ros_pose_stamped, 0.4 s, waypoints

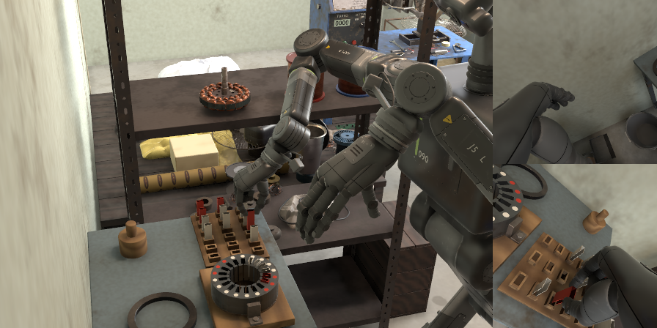R 362 -308 80, 0 0 -100, 100 -10 0, 5, tips 15 32 124, 16 60 125, 7 43 68, -10 40 60, -21 40 54. L 423 238 432, 0 0 -100, -100 0 0, 96, tips 15 12 123, 21 -106 124, 4 -106 125, -13 -107 122, -28 -104 102. Camera 806 901 964, -29 -81 -50, -94 34 0
right_pose: {position: {x: 0.3623, y: -0.3079, z: 0.0796}, orientation: {x: 0.740, y: 0.673, z: 0.001, w: 0.003}}
right_gripper: {position: 0.0045}
right_thumb: {thumb_x: 0.0152, thumb_y: 0.0321, thumb_z: 0.1240}
right_index: {index_x: 0.0158, index_y: 0.0599, index_z: 0.1249}
right_middle: {middle_x: 0.0068, middle_y: 0.0434, middle_z: 0.0676}
right_ring: {ring_x: -0.0096, ring_y: 0.0401, ring_z: 0.0602}
right_little: {little_x: -0.0210, little_y: 0.0400, little_z: 0.0544}
left_pose: {position: {x: 0.4234, y: 0.2384, z: 0.4317}, orientation: {x: -0.707, y: 0.707, z: 0.001, w: 0.000}}
left_gripper: {position: 0.0960}
left_thumb: {thumb_x: 0.0151, thumb_y: 0.0120, thumb_z: 0.1231}
left_index: {index_x: 0.0211, index_y: -0.1057, index_z: 0.1242}
left_middle: {middle_x: 0.0040, middle_y: -0.1062, middle_z: 0.1253}
left_ring: {ring_x: -0.0125, ring_y: -0.1069, ring_z: 0.1216}
left_little: {little_x: -0.0281, little_y: -0.1044, little_z: 0.1022}

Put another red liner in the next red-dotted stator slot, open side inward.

right_pose: {position: {x: 0.3673, y: -0.2853, z: 0.1397}, orientation: {x: 0.631, y: 0.775, z: 0.001, w: -0.027}}
right_gripper: {position: 0.0000}
right_thumb: {thumb_x: 0.0159, thumb_y: 0.0399, thumb_z: 0.1220}
right_index: {index_x: 0.0169, index_y: 0.0529, index_z: 0.1224}
right_middle: {middle_x: 0.0068, middle_y: 0.0434, middle_z: 0.0637}
right_ring: {ring_x: -0.0097, ring_y: 0.0411, ring_z: 0.0576}
right_little: {little_x: -0.0211, little_y: 0.0406, little_z: 0.0522}
left_pose: {position: {x: 0.4222, y: 0.2383, z: 0.4321}, orientation: {x: -0.707, y: 0.707, z: 0.000, w: 0.001}}
